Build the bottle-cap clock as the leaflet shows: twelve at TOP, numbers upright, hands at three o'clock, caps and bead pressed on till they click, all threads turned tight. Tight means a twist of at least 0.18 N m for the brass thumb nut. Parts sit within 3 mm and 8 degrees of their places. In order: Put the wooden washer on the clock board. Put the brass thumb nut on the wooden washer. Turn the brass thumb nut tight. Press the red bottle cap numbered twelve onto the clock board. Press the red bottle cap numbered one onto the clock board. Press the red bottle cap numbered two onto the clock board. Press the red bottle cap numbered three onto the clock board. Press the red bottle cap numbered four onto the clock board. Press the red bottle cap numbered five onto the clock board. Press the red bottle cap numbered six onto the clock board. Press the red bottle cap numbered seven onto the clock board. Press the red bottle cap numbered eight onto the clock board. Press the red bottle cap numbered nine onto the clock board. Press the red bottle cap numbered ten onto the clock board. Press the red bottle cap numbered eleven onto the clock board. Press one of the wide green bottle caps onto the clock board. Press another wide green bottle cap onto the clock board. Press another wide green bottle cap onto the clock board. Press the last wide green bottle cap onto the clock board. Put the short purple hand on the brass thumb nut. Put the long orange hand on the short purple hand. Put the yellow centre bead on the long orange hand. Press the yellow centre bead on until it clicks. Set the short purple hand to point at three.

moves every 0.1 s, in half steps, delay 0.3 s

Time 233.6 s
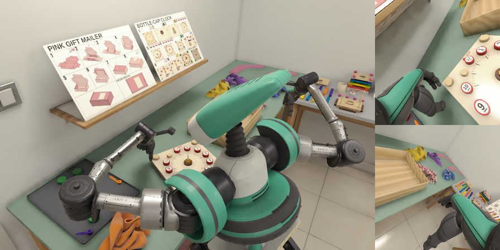C533 R624656522499600500512500599096t515488623i521606624m504606625r487607622l472604602e650657436 L450684465500600500532500405036t514479624i523428625m506428625r490459561l478460555e424639364

L390512483499456502500r499499501
L392514484499456502500r500499501
L396518485499456502500
L402522486500456500500e499504510
L418526489500458500500e499502516
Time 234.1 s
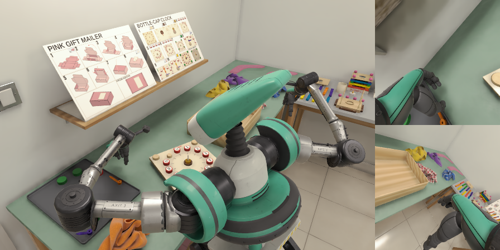C533 R624656522499600500512500599096t515488623i521606624m504606625r487607622l472604602e650657436 L420687460500600500567500426037t514480624i523427625m506427626r490460565l479461559e424641358

L440526493499460502500
L466522496499466502500
L486520498499476502500
L496512499501484502500
L500508500499492502500
